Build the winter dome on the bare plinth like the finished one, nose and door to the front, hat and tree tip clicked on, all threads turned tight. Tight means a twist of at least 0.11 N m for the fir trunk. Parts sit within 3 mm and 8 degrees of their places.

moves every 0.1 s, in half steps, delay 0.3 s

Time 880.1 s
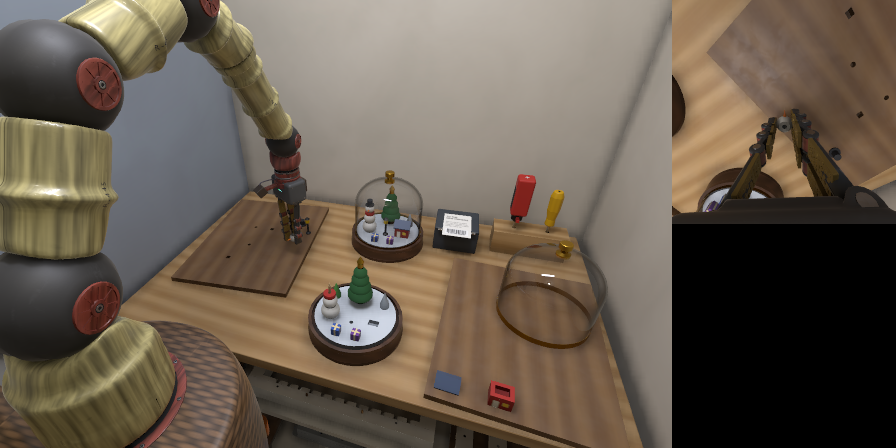C533 R467643463500600501437500577022e445498393

R535462407498474501500
R536466405497474499500
R537468402497476499500
R537470402497476499500
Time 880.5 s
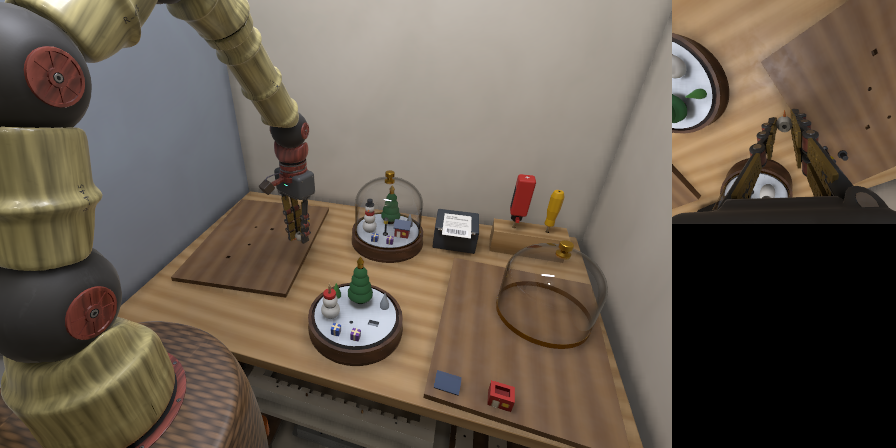C533 R473634447500600501426499567022e446489382

R537472402498476501500
R538472404497476499500
R538470404497478499500
R536470405497478499500
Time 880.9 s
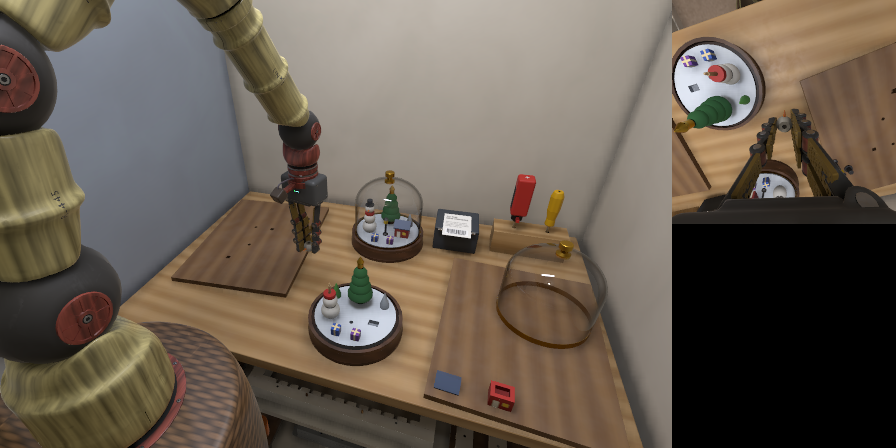C533 R481627427500600501415499552022e447481368

R533476408498478501500
R529486419497480499500
R518506448497486499500
R508520479
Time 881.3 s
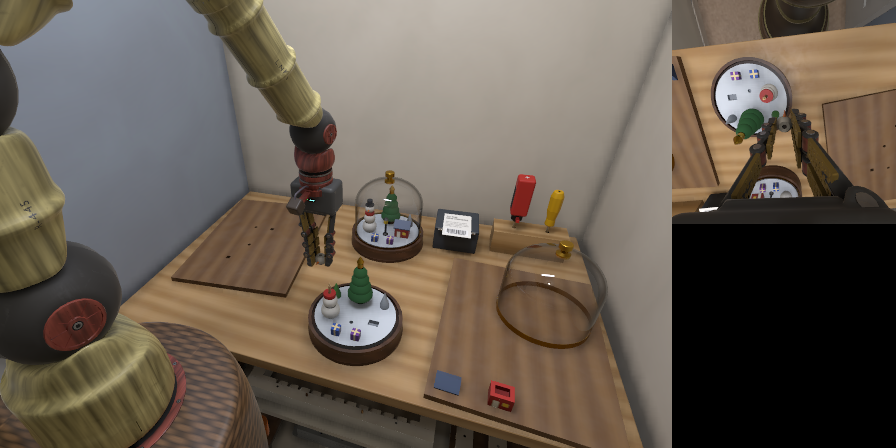C533 R489622407500600501407499538022e447475354

R502518495
hold
hold
hold
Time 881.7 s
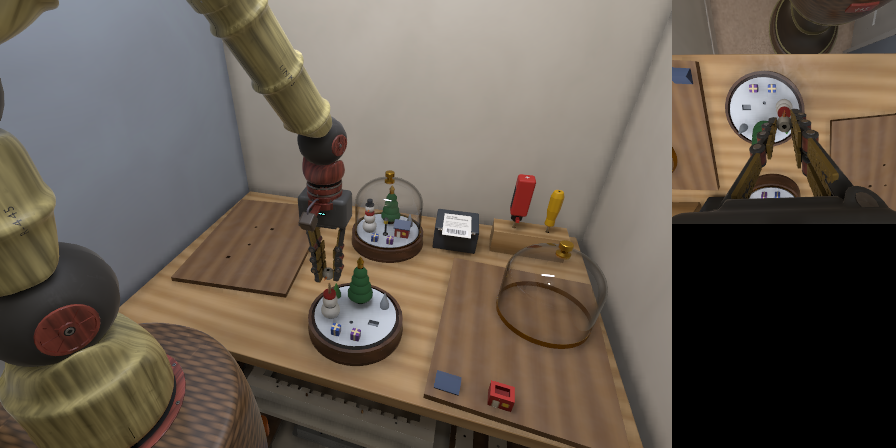C533 R492624398500600499405500530022e448474350

hold
hold
R498498501
hold
